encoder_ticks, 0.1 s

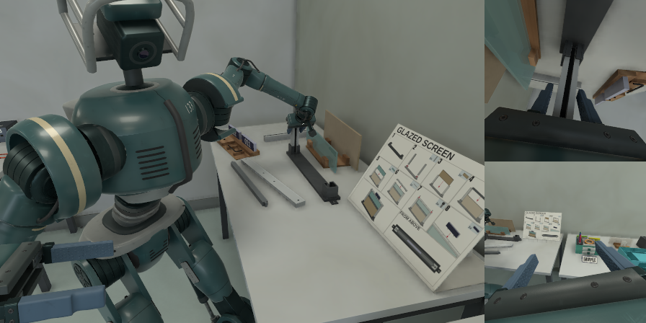R joints -15 33 58 137 -61 80 -46, 301 -291 336, 60 79 -14, 79 -55 25, 110. L joints 72 119 -104 86 -123 75 -63, 15 786 121, -51 48 -71, -69 -72 0, 46. Torso joints 350. Base. Camera 619 -418 608, -54 72 -43, 81 58 -5
1879,2425,2711,3610,1350,2962,1524,110,2863,3401,863,3026,646,2905,1331,46,350,0,0,2048

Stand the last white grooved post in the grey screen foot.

1879,2424,2711,3609,1350,2962,1523,110,2859,3405,876,3038,646,2917,1333,46,350,0,0,2048
